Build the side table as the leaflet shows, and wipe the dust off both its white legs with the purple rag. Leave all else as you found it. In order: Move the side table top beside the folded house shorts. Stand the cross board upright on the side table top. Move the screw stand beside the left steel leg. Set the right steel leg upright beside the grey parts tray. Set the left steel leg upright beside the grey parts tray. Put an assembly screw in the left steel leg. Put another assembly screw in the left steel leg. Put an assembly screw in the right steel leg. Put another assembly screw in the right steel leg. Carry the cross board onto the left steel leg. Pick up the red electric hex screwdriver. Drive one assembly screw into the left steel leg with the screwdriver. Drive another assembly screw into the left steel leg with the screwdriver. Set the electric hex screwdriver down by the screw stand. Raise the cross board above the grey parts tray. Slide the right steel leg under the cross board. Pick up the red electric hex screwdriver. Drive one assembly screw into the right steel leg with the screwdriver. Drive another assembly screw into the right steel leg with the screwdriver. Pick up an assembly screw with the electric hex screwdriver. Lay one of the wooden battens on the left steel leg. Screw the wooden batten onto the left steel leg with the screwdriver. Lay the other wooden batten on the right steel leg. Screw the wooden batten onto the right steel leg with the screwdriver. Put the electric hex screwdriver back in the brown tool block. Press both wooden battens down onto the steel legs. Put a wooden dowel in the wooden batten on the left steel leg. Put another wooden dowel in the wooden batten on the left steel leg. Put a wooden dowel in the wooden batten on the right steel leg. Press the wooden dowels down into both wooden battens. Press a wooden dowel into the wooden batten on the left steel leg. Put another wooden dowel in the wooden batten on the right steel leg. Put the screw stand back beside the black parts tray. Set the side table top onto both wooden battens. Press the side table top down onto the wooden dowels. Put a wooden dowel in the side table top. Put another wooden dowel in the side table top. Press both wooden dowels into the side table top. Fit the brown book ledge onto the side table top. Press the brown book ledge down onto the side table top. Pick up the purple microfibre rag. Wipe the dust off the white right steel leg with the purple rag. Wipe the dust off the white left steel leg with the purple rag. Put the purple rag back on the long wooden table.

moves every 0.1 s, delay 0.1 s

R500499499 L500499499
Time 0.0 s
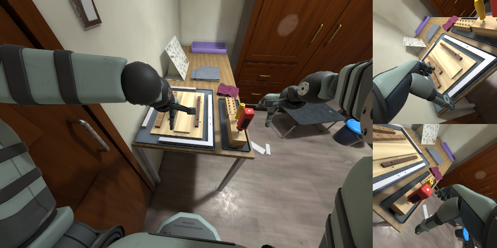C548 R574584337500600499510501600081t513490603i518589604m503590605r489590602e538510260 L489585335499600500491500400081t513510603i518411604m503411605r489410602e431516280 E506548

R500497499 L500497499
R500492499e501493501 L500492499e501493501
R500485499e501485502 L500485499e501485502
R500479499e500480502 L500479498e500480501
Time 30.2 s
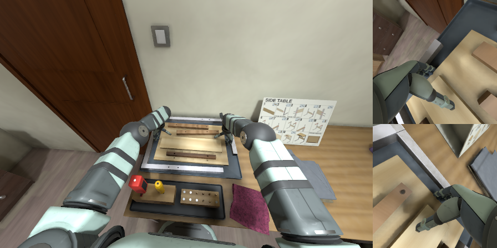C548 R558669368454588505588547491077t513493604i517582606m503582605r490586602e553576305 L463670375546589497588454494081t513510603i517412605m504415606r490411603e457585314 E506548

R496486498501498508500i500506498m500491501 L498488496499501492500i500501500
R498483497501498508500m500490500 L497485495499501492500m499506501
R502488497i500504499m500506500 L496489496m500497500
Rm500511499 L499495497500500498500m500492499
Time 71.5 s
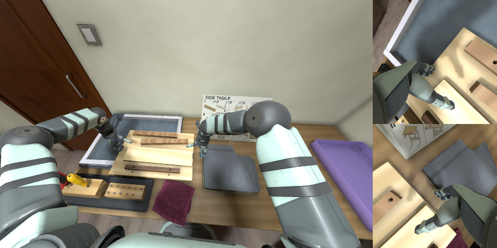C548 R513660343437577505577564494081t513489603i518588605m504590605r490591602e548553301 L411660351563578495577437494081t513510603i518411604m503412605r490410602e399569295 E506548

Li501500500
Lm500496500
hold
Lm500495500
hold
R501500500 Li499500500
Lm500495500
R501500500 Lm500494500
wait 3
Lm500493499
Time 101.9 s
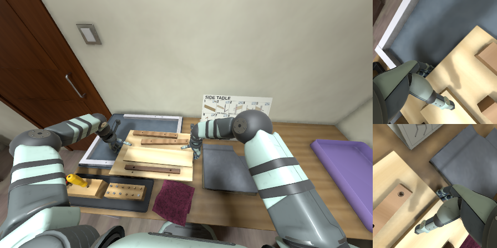C548 R505667344436577509576564489081t513489603i517582606m503590605r490590602e543561302 L408668352565576499576435499081t513510603i517411604m503410605r490410602e400574296 E506548

R499495496500501500500 L502496498
R497496497 L504497498
R494497498i498492502 L506497497
R491497498i498491502 L508498497
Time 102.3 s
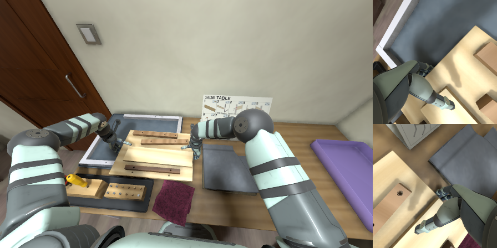C548 R505666343437577509576564488081t513489603i518584605m503590605r490590602e542561301 L409667351565576499576435499081t513510603i517410604m503410605r490410602e400573295 E506548

R490497498 L509499498i500502501
R489498498 L510499498500500500500
R488498498r500499501 L511499498i500506502
R489498498 L510499498i499508503r499503501
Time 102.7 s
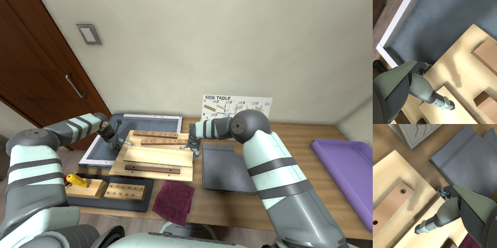C548 R503666344438578510577563488081t513489603i518590604m503591605r490592601e541561301 L410667351564577499577436499081t513510603i518405602m503410605r490407601e400573295 E506548

R489498498 L509499498i499510504r499505502
Rm500497501r500495502 Li499512504r499507502
Rm500496501r500494502 Li499514505m500502500r499508503
Rr500493502 Li498515505m500503500r499508503
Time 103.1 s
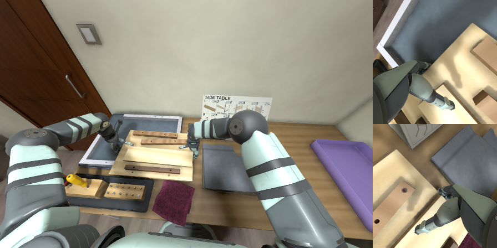C548 R503666344438578510577562488081t513489603i518593603m503592605r490594601e540561301 L411667351563578499578437499081t513510603i519405602m503409605r490406600e400573295 E506548

Rm500495501r500492502 Li498515505r499509503
Rr500492503 Li498516505r499509503
Ri498482504m501495501r500491503 Li498517505r499510503
Rm501494501 Li498518505m500502501
Rr500490503 Li498518505r500510503
R490498497m500494501 Li498518505
Rr500489503 Li498519505
Li498519505r500510502
R490497497m500494501 L511497499i498519505m501500500
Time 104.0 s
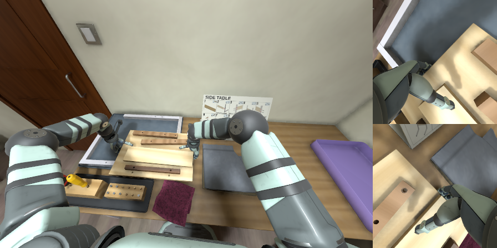C548 R503666343439578510577562488081t513489603i518591603m503590605r489592602e540561301 L411668351563578499578437499081t513510603i518408603m503412606r489410602e400573295 E506548

R490496497r500489502 L511496499
R490494497r500488502 L511493499i499518504
R490490498 L512490498m500499500
R490487498r500488503 L512487499
R491486498r500488503 L512485500i499517504m499500500r500510503
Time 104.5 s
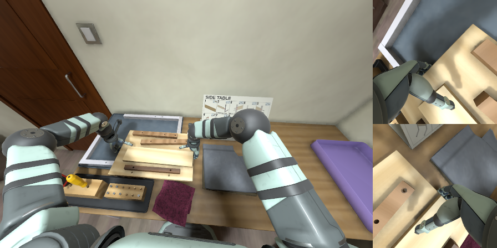C548 R503665343438578510577562488081t513489603i517591603m503590605r489591601e541560300 L411666350563578499578437500081t513510603i518408603m504410605r489409602e400572294 E506548

R491486498r500488503 L512485500
R491486499 L512486500
R491489498 L511488500
R490491498m501494501r501488503 L511491500
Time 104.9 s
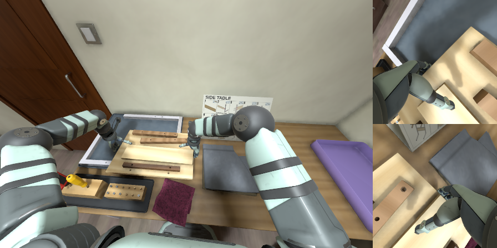C548 R503661343438578509577563488081t513489603i517592603m503590605r489590602e542557300 L411662350563577499577437500081t513510603i518407602m503410605r489409602e399569293 E506548

Ri499483504
Lr501510503
R491495498
Li499519505r501511503
hold
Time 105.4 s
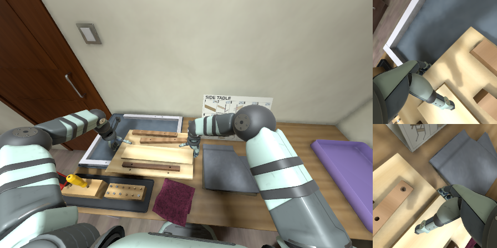C548 R503660343438578509577563488081t513489603i518591603m504590605r490590602e542556300 L411662350563577499577437500081t513510603i518407602m503411605r490409602e399569293 E506548

hold
Ri499483504
hold
Lm500501499
Lr500512503
Rm500495501
hold
hold
Lm500500501
Lr501512502
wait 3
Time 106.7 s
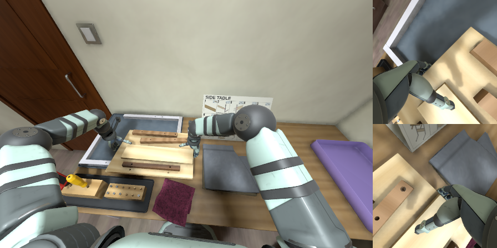C548 R503660343438578509577563488081t513489603i518592603m504590605r490590602e542556300 L411662350563577499577437500081t513510603i518407602m503410605r490411602e399569293 E506548

Rm499495500r500489503
Lr500510503
hold
Lr500509503
hold
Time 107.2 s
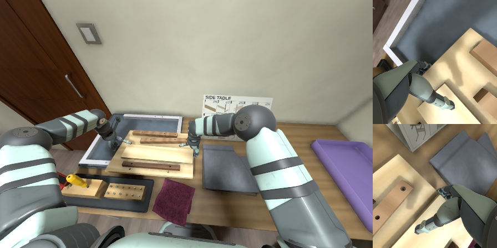C548 R503660343438578509577563488081t513489603i518592603m503589605r489590602e542556300 L411662350563577499577437500081t513510603i518407602m503410605r490410602e399569293 E506548

Rm500496501
hold
Rr501490502
Rm501496501
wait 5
Rm500496501
hold
hold
Lm501500500
Rr500491502
Lr500510502
hold
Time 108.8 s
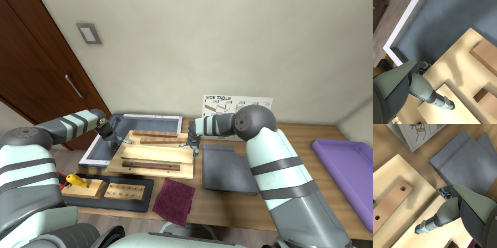C548 R503660343438578509577563488081t513489603i518592603m504590605r490590602e542556300 L411662350563577499577437500081t513510603i518407602m504410605r490410602e399569293 E506548

hold
Lm499500500
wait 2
Rm499496500 Lr500509503
Lr500508503
hold
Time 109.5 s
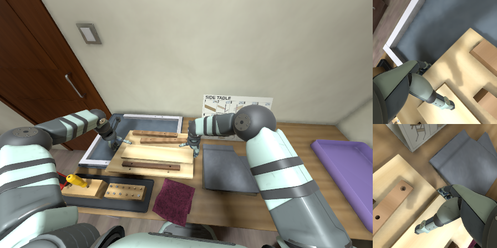C548 R503660343438578509577563488081t513489603i518592603m503590605r490590602e542556300 L411662350563577499577437500081t513510603i518406602m503410605r489410602e399569293 E506548

hold
Rm500496501
Lr500510502
hold
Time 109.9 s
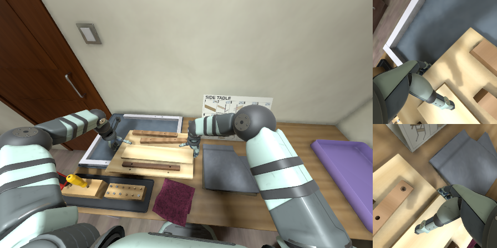C548 R503660343438578509577563488081t513489603i518592603m503590605r489590602e542556300 L411662350563577499577437500081t513510603i518406602m503410605r489409602e399569293 E506548

hold
hold
Rm501496501
hold
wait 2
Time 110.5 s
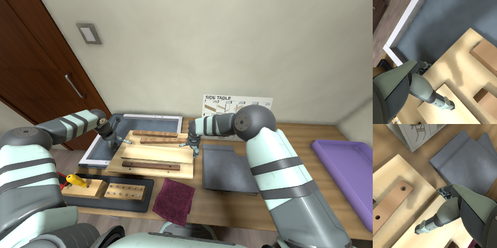C548 R503660343438578509577563488081t513489603i518592603m504590605r489590602e542556300 L411662350563577499577437500081t513510603i518406602m503410605r489410602e399569293 E506548

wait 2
R491496498
R491497498 L511496501r501508502
R491500498r500491502 L511499501
R491503498 L511502500
R491505498 L511505500i499519505r500508503
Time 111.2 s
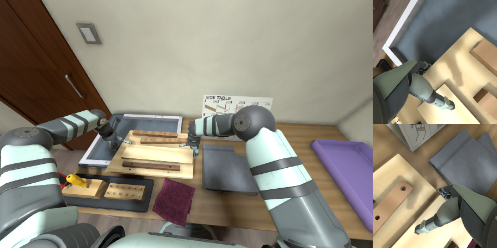C548 R503662343438578509577563488081t513489603i518592603m504590605r489590602e542558300 L411663350564577499577436500081t513510603i518406602m503410605r490410602e399570294 E506548

R491506498m500496500 L510505500
R493505498 L509504501
R495503498 L507502501501501499500r500511503
R500501498 L503500501
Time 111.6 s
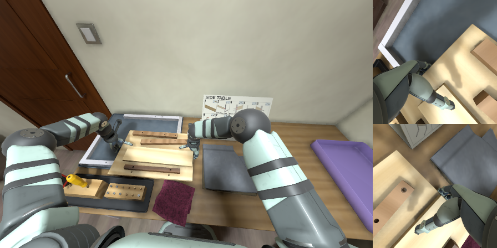C548 R503666343438578509577563488081t513489603i518591603m504589605r489591602e542561301 L411667350564577499577436500081t513510603i518408603m503410605r489408602e400572294 E506548

R504498498r501490502 L499497501
R506496498500499500500 L497496501500501501500r501508501
R506495498499498497500m500500501r501494501 L497495501500502503500r501505500
R503494499499496493500m500503500r500497501 L499493500501504507500r501502500e506501504
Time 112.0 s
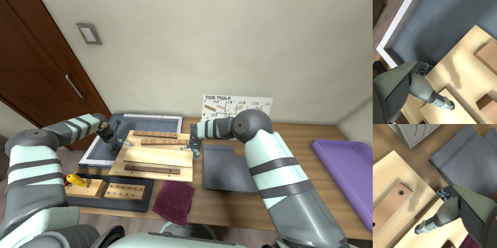C548 R505666343438578509577563489081t513489603i517583605m504586605r490585603e542560301 L408668351563578498578437499081t513510603i517417605m503410605r489416604e400573295 E506548

R500493499499495491500r500499501 L501492500501505510500r501500500e505498505
R499495499499496492500r500503500 L503494500501504508500r500499500e507496506
R499497499500498495500r500506498 L504496500500503505500r500496499
R500499499500499498500r500506498 Lr499494499
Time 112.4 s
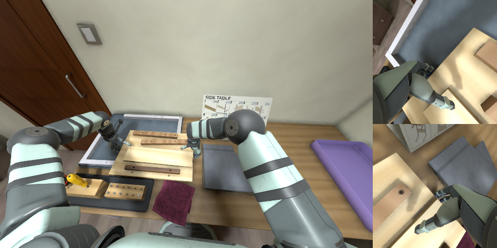C548 R506665343446584505584554493081t513489603i517581606m504589605r490584604e537560300 L408666351555584496583445494081t513510603i517418606m503410605r490416604e401572296 E506548

Li501507501r499495499
hold
Ri501495501
hold
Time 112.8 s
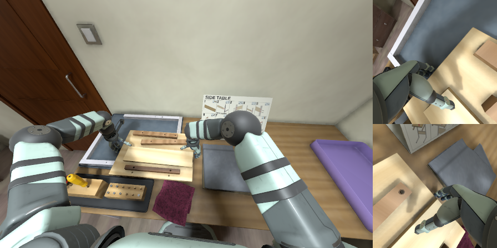C548 R506665343447585504585553493081t513489603i517580606m504589605r490590602e535560300 L407666351553585495585447493081t513510603i518419606m503410605r489410603e402571297 E506548

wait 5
Li500506501
hold
Li499506501
hold
hold
Li500507501
hold
hold
hold
Ri500495501
hold
hold
hold
Ri500495501
Ri500496501
hold
hold
Ri500496500
Ri500497500
Ri500498500
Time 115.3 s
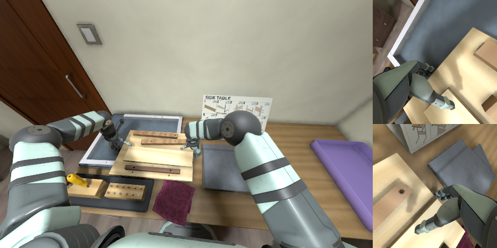C548 R506665344448585504585553493081t513489603i517581606m504589605r490590602e535560300 L408666352553585495585447493081t513510603i517419606m503410605r489410603e402571297 E506548

hold
hold
Ri500497501
hold
Ri500496501
hold
hold
Ri500497500
hold
Ri500498500
hold
Ri500497501
L503498499
Ri500496501
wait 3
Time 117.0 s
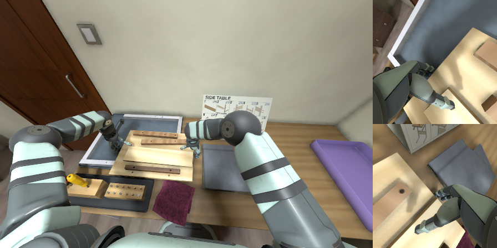C548 R506665343447585504585553493081t513489603i517582606m504589605r490590602e535560300 L408666351553585495585447493081t513510603i518419606m503410605r489410603e402571297 E506548

hold
hold
hold
hold
Li501507501
Ri500497500
hold
hold
Ri500497501 Li500506501
hold
Ri500496501 Li499506501
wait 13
R506499498 L497497500501500500500
R511499498 L492496501
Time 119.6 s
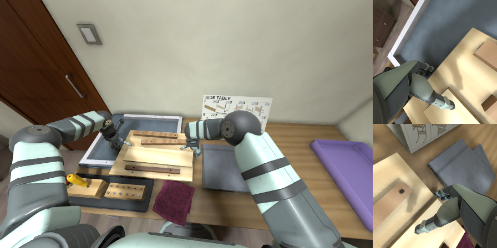C548 R507665343447585504585553493081t513489603i517580606m504589605r490590602e536560300 L407666352553585495585447493081t513510603i517420606m503410605r489410603e402571297 E506548

R509499499500501501500i500501500 L494497500501501500500
Ri500508498 Li501494499
Ri500510498 Li501488498
Ri500508498 Li500488498
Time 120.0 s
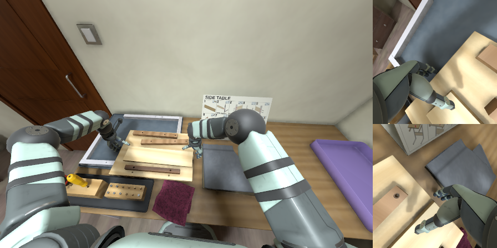C548 R508665343447584504584554493081t513489603i517585605m504589605r490590602e537559300 L405665352553585496584447492081t513510603i518418606m503410605r489410603e401571297 E506548

Li500493498
hold
hold
hold
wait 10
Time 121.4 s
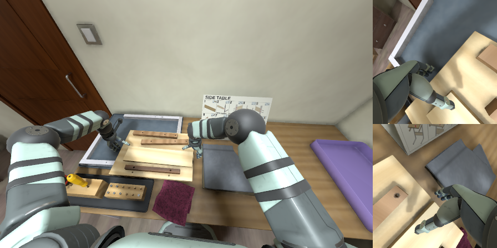C548 R508665343447584504584554492081t513489603i517588605m504589605r490590602e537559300 L405665352553585496584447492081t513510603i518412605m503410605r489410603e401571297 E506548

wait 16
L502499499
R499500499 L503499498
R495500499501500499500 L506499498500499500500
R492499499 L509499498
R491499499 L510499497
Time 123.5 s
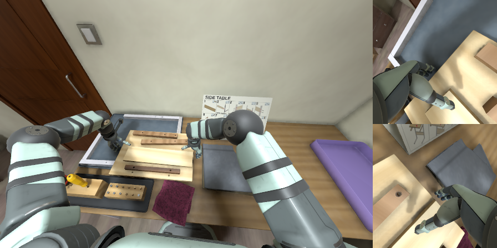C548 R507665343447585505585553493081t513489603i517588605m504589605r490590602e536560300 L407665352553585496584447492081t513510603i518412605m503410605r489410603e401571297 E506548

R492499500e496507500 L510499497
R492499500e497509501 L509499498
R493500500e496510501 L510499498
R491500499 L511499498
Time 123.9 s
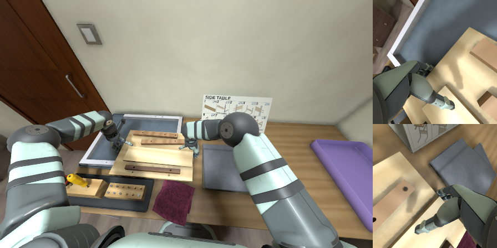C548 R503665344448585505585552492081t513489603i517591604m503592605r490591602e534562300 L410666351552585496585448493081t513510603i518409603m503407605r489409602e402571297 E506548

R489500499 L513499499m500504501
R488500499i501497501 L514500499i500504502
R487500499i501494502m500493502 L515500499i500507503m500508502r501505501
R488500499i501492503m500491502r499494502 L514500499i500509503m500510502r501507502
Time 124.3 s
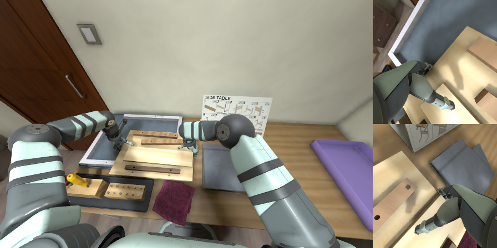C548 R502664344450586505586550492081t513489603i518595602m503597603r490595600e532563300 L412665351550586497586449493081t513510603i518404601m503402603r489404600e402570298 E506548

R488500499i501490504m500489503r499492503 L513500499i499512504m500513503r500509502
Ri501489504m500487503r499491503 Li499514505m500515503r500511503
R488500498i501488505m500486503r500490503 Li499515506m500517504r500512504
Ri501486505m500484503r500489503 L513499500i499517506m500518504r500513504
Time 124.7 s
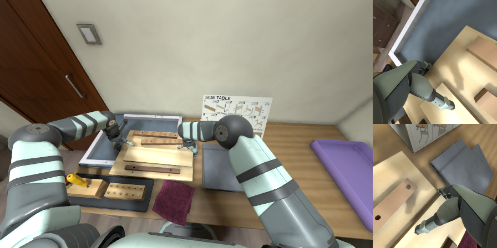C548 R502664344451587505586550492081t513489603i518595602m503596603r489595600e531563299 L412665351550587496586450493081t513510603i518404601m503403603r489404600e402570297 E506548

Ri501485505m500483503r500488504 Li499518506m500520504r500514504
Ri500484505m500482503r500487504 Li499519506m500520503r501514504
Ri500483505m500481503r500486504 Li500520506m501521503r501515504
Ri500482505m500480503r500486504 Li500520506m501522503r501515504
R487499498i500481505m500479503r500485504 L515498500i499521506m500522503r500515504
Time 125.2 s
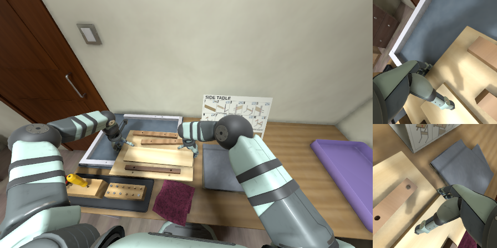C548 R502665344451587505587549492081t513489603i518594602m503595604r489594601e531563299 L411666351549587496587450493081t513510603i518406602m504405604r490407601e402570297 E506548

R487498498i500481506m500478503r500485504 L515497500i499521506m500523503r500515504
R486495498i500480506m500478503r500484504 L516494500i499521505m500523502r500515503
R486492498m500477502 L517491500i499521505m500523502
R485489497i500479505m500476502r500484503 L517488500500501495500i499521505
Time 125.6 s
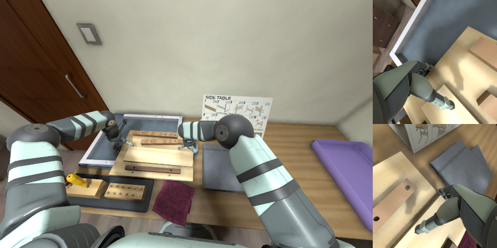C548 R503664344451587505587549492081t513489603i518593603m503594604r489593601e532563299 L411665350549587496587451494081t513510603i518409603m503408605r489409602e402570296 E506548

R485486497i500479505m500476502r500484503 L518486500i499522505m500523501r501514503
R485486497i500478505m500475502r500483503 L518486500m500524501r501515503
R485488497 L518487500i499523505m501525501
R484491498i500477505m500474501r500483503 L517489501
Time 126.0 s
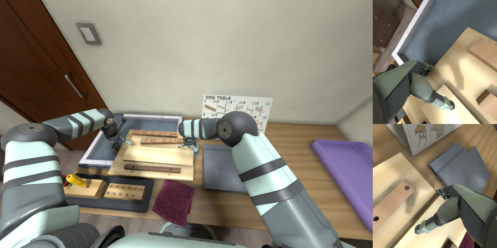C548 R503661344451587505587549492081t513489603i518592603m503593605r490592602e533559298 L411662350550587496586450494081t513510603i518408603m503407605r489409602e402568295 E506548

R484493498r500483503 Li499524505m501526501
Ri500477505m500473501 Lm500526501
Ri500476505r500483503 Li499525505
Rm500473501r500482503 Lm500527501
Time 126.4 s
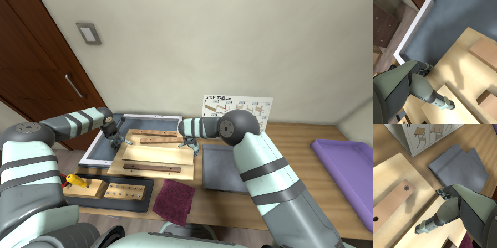C548 R503659344451587505587549492081t513489603i518591604m503592605r490591602e533558298 L411661350550587496586450494081t513510603i518409603m503408605r490409602e401567295 E506548

Ri500476505m500473501 Li499526505r500516503
Ri500476505m500472500 Lm501528500
Ri500476505 Li499526505
Li499526505r501515503
Ri500476505 Lm500528500
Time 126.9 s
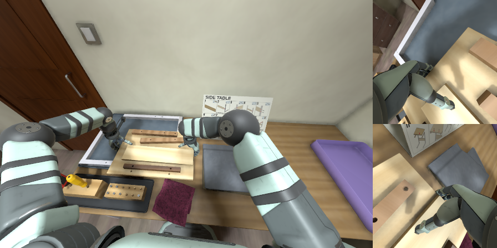C548 R504659344451587505587549492081t513489603i518589604m503590605r490589602e533558298 L411661350550587496587450494081t513510603i518410604m503409605r489410602e401567295 E506548

Rm500473500 L519494501i499526505
Lm500528500
Ri499477504m500473500
Lm501528500r501514502
Rr499485503
Rr500486503 Li500526504
R501498498500500500500t499503501i500476504m501472498r500484502 L501498498500500500500m501528499r501513502
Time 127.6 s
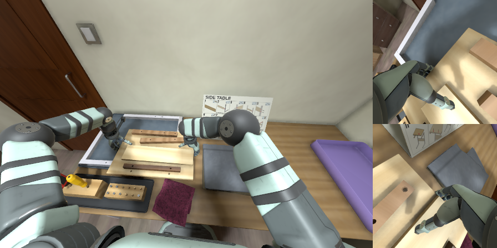C548 R504659344452587505587549492081t513489603i518587605m503589606r489588603e533558298 L410660350549587496587450494081t513510603i518411604m503410605r490411602e401567295 E506548

Rr500484501 Li499526504
Ri500482502m500478497 Li499521503r500508501
R499500498i500507499m500502500r500508499 Li500492499m499491501r499493499
Ri500519497m499520502r500513498 Li500479497m499478501r499488498
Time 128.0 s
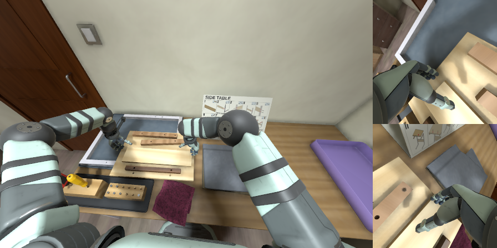C548 R504659344452588505587548492057t512492604i518562609m504562604r489572604e532559299 L410660350549587496587451494062t513510603i517435609m504436604r490423604e401567297 E506548

Ri500522496m500522501r500512498 Li500479496m499478500r499489498
Ri501523495m500515500 Lm500487499r500494499
Ri501521494m500513499
Ri501512496m500514499 Li500498499
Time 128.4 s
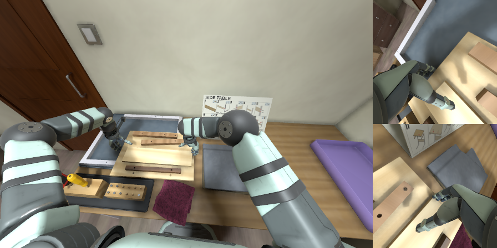C548 R504659345452587505587548492073t512492604i517578607m504576605r489586602e533558299 L410661351549587496587450494081t513510603i517413605m503413606r489411602e402567297 E506548

Ri500503499m500516499 Lm500499500
Rm500518499
Ri500499500m500504500
Ri500501500m500496501
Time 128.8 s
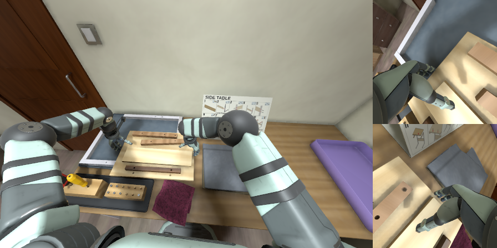C548 R504659344452588505587548491081t512492604i518585605m504591604r489586602e532559299 L410660350549587496587450494081t513510603i517414605m504411605r490410602e402567296 E506548

Rm500494501
L501498498
hold
hold
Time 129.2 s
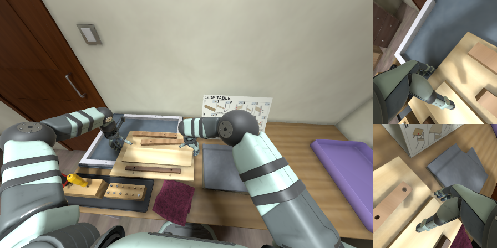C548 R504659344452587505587549492081t512492604i518586605m504587605r489586602e532559299 L410660350549587496587450494081t513510603i517414605m504411605r490410602e401567296 E506548

hold
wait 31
Rr500501500
R503499498t501497499i500503499m500503500r500504500 L499499499
R505499498 L496499499
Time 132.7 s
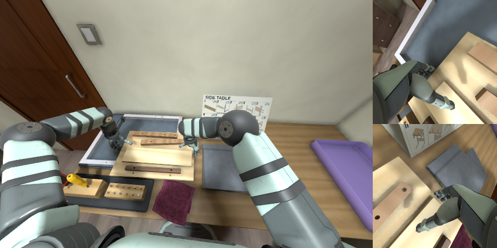C548 R504659344452587505587548492081t512492604i518586605m504587605r489588602e533558299 L410660350549587496587450494081t513510603i517413605m504411605r490410602e401567296 E506548

R511498498i500503499 L491498499
R516498497t500499500 L486497500
R520499497 L482498500
R520502497 L482501500
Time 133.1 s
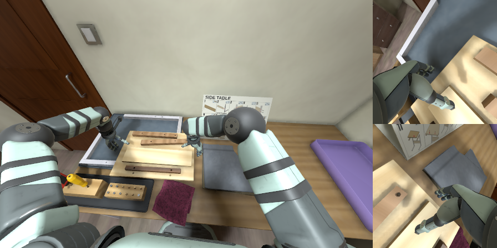C548 R510659344452587505587549492081t513489603i518589604m504590605r489590602e537556299 L404660351550587496587450494081t513510603i517412605m504411605r490410602e400567295 E506548

R515506497 L487506500
R509509498 L493509499
R505508499 L497508499
R502505499 L499505499
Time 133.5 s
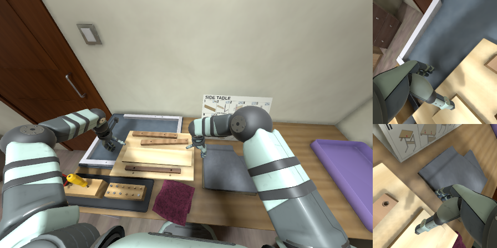C548 R514662343452587505587549492081t513490603i518589604m504590605r489590602e540557300 L400663351550587496587450494081t513510603i517412605m504411605r490410602e401570296 E506548

hold
hold
hold
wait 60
R499500499 L503500498
